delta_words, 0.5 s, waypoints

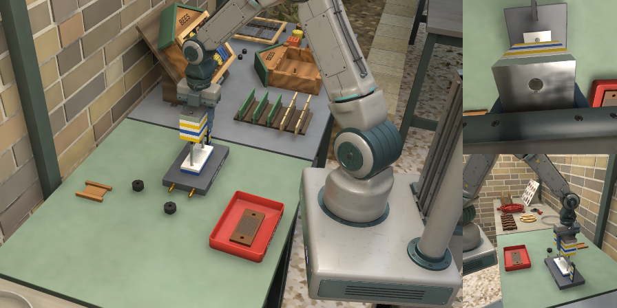R -56 778 1190, 0 100 0, 95 0 -30, 56. Base. Camera 944, 3 60 80, 100 -5 0

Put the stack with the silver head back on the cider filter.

R right 1 down 17 away 4 tipaway 0 close 10 B500500500
